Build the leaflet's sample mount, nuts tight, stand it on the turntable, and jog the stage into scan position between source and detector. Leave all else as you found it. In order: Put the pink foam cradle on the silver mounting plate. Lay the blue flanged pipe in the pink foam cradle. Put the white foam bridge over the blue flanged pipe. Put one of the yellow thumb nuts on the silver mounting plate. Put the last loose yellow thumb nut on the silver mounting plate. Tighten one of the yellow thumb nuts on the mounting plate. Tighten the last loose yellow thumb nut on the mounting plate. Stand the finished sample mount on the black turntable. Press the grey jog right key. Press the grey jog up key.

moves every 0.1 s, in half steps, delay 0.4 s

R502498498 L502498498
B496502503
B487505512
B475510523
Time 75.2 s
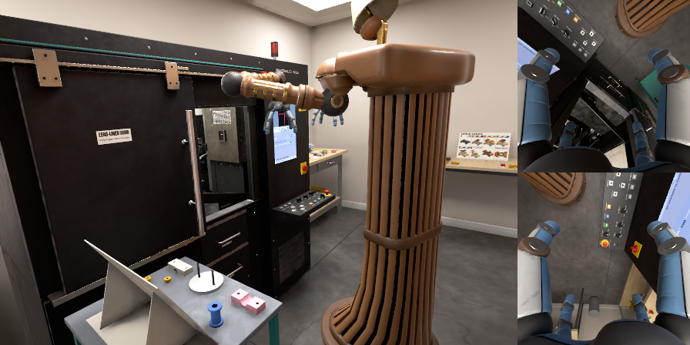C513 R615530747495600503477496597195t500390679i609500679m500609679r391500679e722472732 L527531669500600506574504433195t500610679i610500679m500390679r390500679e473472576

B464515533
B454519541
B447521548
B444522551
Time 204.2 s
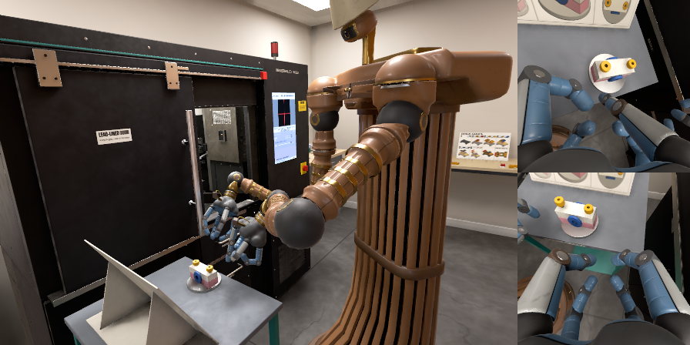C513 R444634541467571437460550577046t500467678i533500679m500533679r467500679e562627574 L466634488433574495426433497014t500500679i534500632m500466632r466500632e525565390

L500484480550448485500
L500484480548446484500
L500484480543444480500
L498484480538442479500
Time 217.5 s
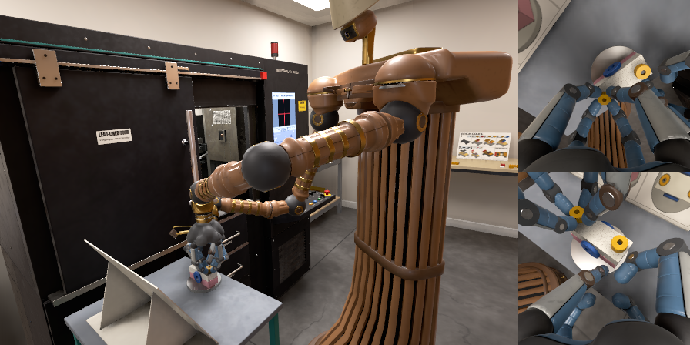C513 R438652505495570429433550554015t500500679i535500632m500534632r466500632e539621588 L447638481500600500418500558020t500520679i519500678m499480679r479501679e504531402

L502496500500494502500r499500500
L502496500500490502500t500502500i501500500m500499500r498500500
L502496502500484500500t500502499i502500499m500499499r498501499
L502496502500474500500t500503499i503500499m500497499r497501499
L502498502500448500500t500506500i508500499m500493499r494500499e500506502
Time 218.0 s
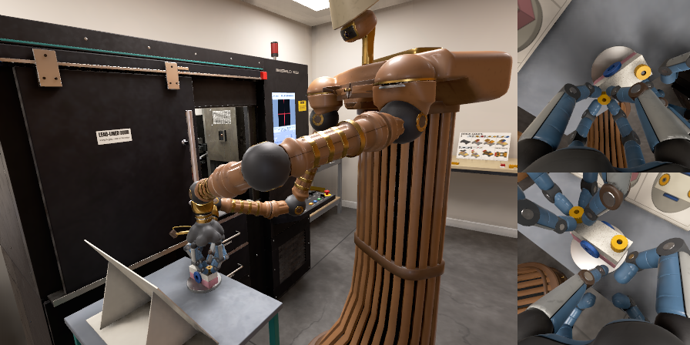C513 R438652505495570429433550554015t500500679i535500632m500534632r466500632e539621588 L447638481500600500417500555023t500521679i520500679m500478679r477500680e504531402

L502498500502422500500i507500501r495499500
L502498500502410500500t500504501e502512500
L502500498500406500500m500499501
L502500500500404500500
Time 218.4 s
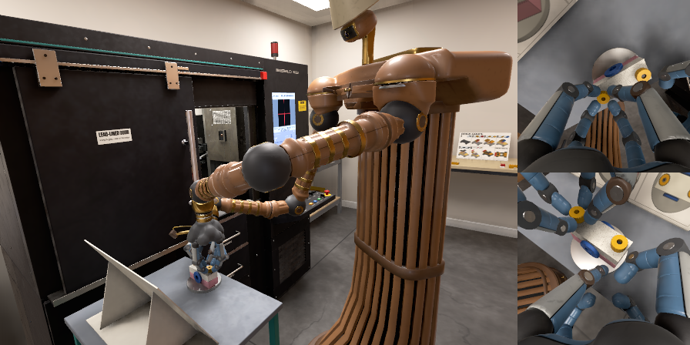C513 R438652505495570429433550554015t500500679i535500632m500534632r466500632e539621588 L447637481500600500408500540028t500524678i523500678m500476679r475501679e505532401

L502500500500404500500e504520501
L502498500500404500500
L502498500500404500500e501514504
L502500500500404500500
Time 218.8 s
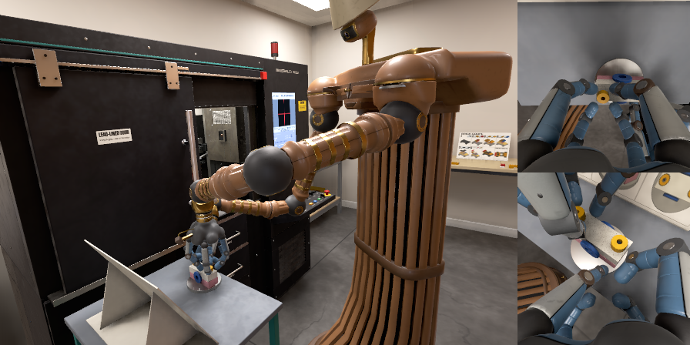C513 R438652505495570429433550554015t500500679i535500632m500534632r466500632e539621588 L447637481500600501407500463038t500529679i529500679m500471679r471500679e506536400

Rt500501500 L502498500500404500500e503520503
L502500500500404500500
L502500500500404500500e503518503
L502500500500404500500
